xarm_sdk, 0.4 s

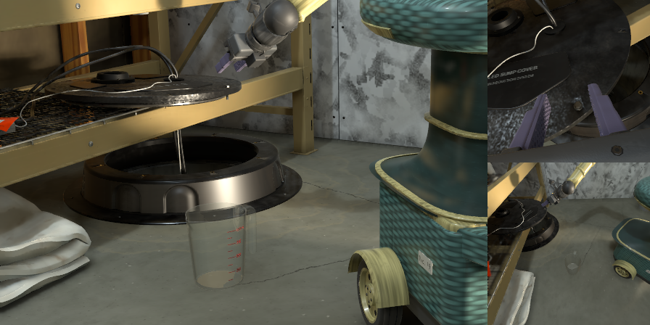R 683 321 370, 73 41 -55, 45 -89 -6, 45. Camera -1200 644 640, 95 -17 -26, -19 -98 -4
arm.set_servo_cartesian([683.3, 321.5, 370.4, -173.4, -56.5, 21.6])
arm.set_gripper_position(348)

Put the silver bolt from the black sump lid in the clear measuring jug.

arm.set_servo_cartesian([688.7, 321.9, 366.3, -173.5, -56.5, 21.7])
arm.set_gripper_position(294)
